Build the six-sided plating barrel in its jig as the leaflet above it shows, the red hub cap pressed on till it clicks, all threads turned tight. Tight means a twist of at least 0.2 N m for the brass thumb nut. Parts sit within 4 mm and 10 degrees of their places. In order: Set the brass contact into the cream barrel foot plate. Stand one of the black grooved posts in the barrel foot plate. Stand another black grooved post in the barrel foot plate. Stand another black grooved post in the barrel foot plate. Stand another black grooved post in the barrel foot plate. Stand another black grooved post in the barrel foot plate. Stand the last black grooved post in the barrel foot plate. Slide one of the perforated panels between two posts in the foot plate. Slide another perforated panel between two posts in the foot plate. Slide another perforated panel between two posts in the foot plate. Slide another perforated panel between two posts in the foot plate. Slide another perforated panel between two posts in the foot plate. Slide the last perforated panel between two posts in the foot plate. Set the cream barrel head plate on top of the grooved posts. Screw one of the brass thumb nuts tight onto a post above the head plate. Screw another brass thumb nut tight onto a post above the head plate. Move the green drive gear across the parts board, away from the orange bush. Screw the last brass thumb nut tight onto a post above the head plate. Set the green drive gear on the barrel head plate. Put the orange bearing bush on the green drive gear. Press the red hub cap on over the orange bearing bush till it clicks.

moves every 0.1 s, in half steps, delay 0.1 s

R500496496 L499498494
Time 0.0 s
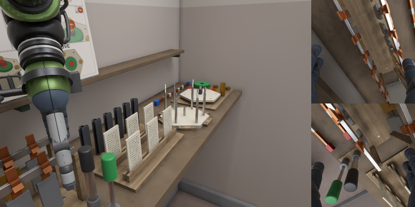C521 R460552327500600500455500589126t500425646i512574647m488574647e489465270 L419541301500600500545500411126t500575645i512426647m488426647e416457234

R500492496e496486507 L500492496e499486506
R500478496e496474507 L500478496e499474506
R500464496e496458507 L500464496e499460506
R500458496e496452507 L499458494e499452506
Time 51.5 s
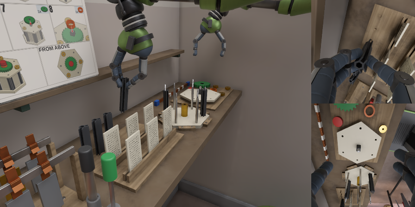C521 R559537493493598480594500466099t500441645i512558647m488557646e650486448 L483538397463593508592537490003t500511646i512491647m488491647e570483362

L630448579509392475500
L631460581503394469500
L626474581496392472500
L609496568497400479500
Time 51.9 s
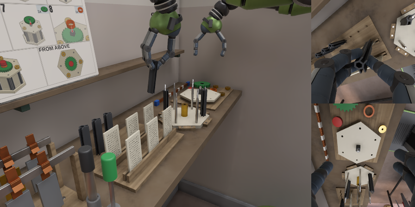C521 R560537493493598480594500466099t500441645i512558647m488557646e650486448 L502530409472596494585528544003t500511646i512491647m488491647e577484362

L573520545498420487500
L541530521501448494500
L516522508501472498500
hold
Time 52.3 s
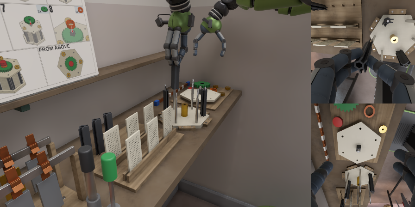C521 R560537493493598480594500466099t500441645i512558647m488557646e650486448 L517533418488597481554522581003t500511646i512491647m488491647e582485361

L500502500502498501500
hold
L501500498
hold
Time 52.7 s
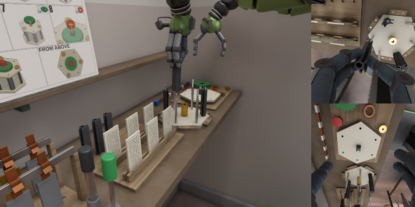C521 R559538493493598480594500466099t500441645i512558647m488557646e650486448 L517533418488598481552522583003t500511646i512491647m488491647e582485361

L501500498501500498500
L501502498502502497500
L499504497503502495500
L501504498t500491496i500507497m500509496
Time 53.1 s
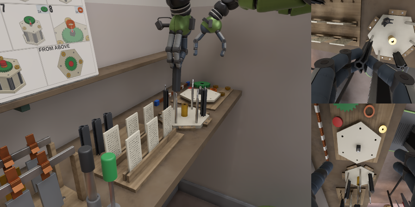C521 R560537493493598480594500466099t500441645i512558647m488557646e650486448 L517534418489598482552521583003t500511646i512491647m488491647e582485361

L501504498
L503506499
L503512499
L503520499
